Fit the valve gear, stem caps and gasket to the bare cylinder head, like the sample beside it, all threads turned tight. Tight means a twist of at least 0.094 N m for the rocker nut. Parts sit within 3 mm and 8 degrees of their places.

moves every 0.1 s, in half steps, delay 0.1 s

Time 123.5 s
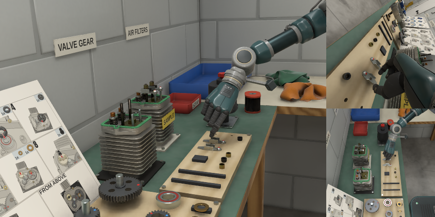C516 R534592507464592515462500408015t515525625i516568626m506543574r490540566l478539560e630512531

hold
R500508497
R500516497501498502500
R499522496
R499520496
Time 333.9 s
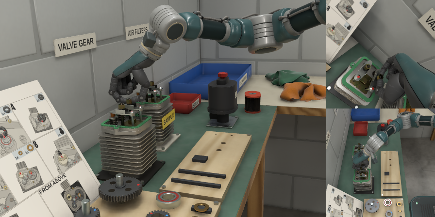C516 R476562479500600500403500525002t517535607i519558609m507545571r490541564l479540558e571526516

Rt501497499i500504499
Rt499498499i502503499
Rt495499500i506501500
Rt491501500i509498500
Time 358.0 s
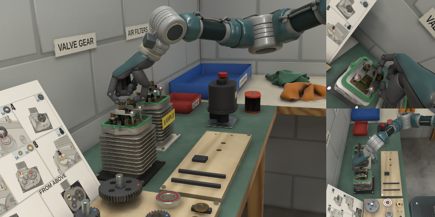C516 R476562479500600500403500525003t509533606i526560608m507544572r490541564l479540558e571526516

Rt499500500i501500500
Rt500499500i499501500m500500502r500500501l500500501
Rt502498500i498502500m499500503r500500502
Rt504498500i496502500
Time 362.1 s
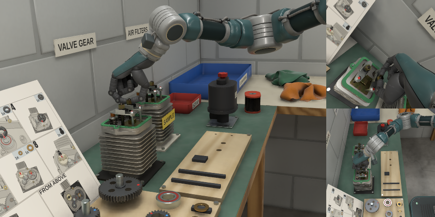C516 R476562479499600501404499529002t517534606i519558608m507545563r490542556l478541551e570526515

R502500496499530498500
R502500496499530498500
R502500496502524499500
R502500496502518499500e488496494
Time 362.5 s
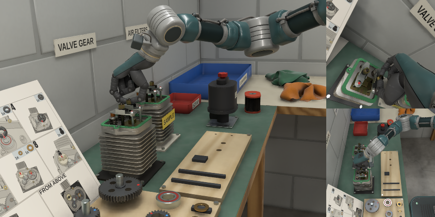C516 R476562479500600501413499549002t516534606i519558608m507545563r490542556l478541551e567528512

R502500496500514500500
R503500498500512500500
R503500498500512500500t505518490r500501499
R502500496500514497500
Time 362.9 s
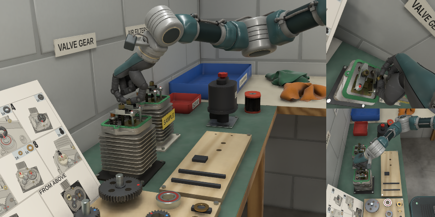C516 R476562479499600501418499558002t515534606i519558609m507545563r490542556l478541551e565527511

R502500496499514498500
R502500496500514500500
R502500496500514500500
R502500496502514499500
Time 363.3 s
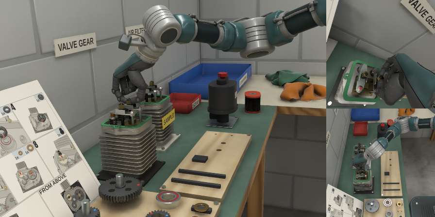C516 R476562479499600501424499565002t515534606i519558609m507545563r490543556l478541551e563528509

R502500496502512499500
R502500496500512500500
R502500496500514500500t507518489i503482488l500501500
R502500496500514500500
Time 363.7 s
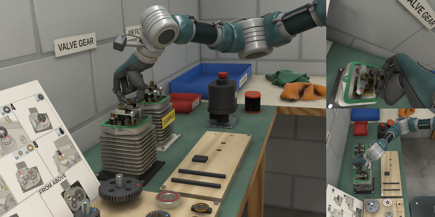C516 R477562479500600501429499571002t514534606i519558609m507545563r490543556l478541551e562528508

R502500496500514500500
R502500496500512500500
R501500494500512500500
R501500494502512499500
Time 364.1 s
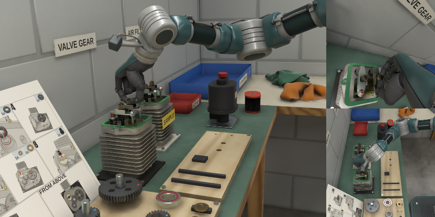C516 R477562479499600501437499578002t515534606i519558609m507545563r490543556l478542551e560529506

R501500494502510499500
R501500494500506500500
R499500496500504500500
hold
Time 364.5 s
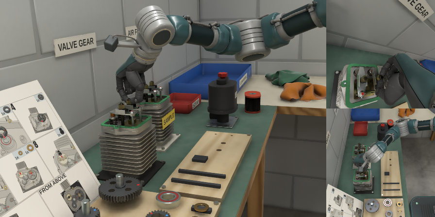C516 R477562479500600501442499582002t515534606i518558609m507545563r490543556l478542551e559529505

hold
R500500497
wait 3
Rt506518490i504483489
R498500494t503509496i502491496
Rt500499500i500499500
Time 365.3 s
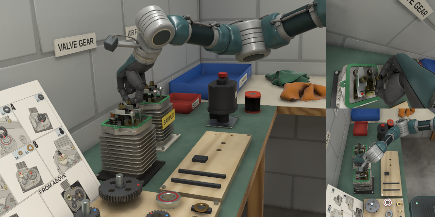C516 R477562479500600501443499582002t516534606i518558609m507545563r490543556l478542551e559529504

R497500492i500501500
Rt500498500i499502500
Rt501497501i500502500
Rt501496501i500503499
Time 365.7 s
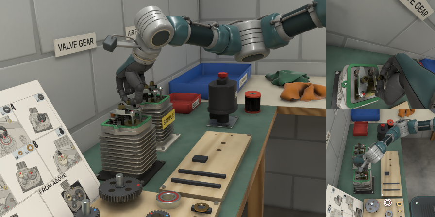C516 R477562479500600501443499582005t515533607i518560609m507545563r490543556l478542551e558529504

Rt501495500i500506499m500499505r500499502l500500502
Rt501498499i499505499m500498507r500498506l501498505
Rt501500499i500502500m500498508r500499505l501496505
Rm500500506r500499503l501498505
